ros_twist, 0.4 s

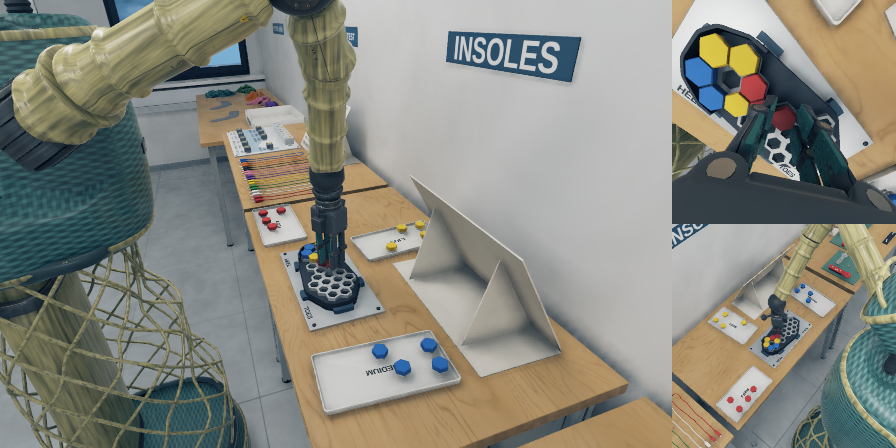R 594 -196 73, -1 -1 -100, 48 -88 0, 29. Base. Camera 329 -1034 641, 28 84 -47, 94 -34 -4

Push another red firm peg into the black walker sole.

twist: {linear: {x: 0.001, y: -0.002, z: -0.007}, angular: {x: 0.00, y: 0.00, z: 0.00}}
gripper: {position: 0.044}
cmd_vel: {linear: {x: 0.000, y: 0.000}, angular: {z: 0.000}}
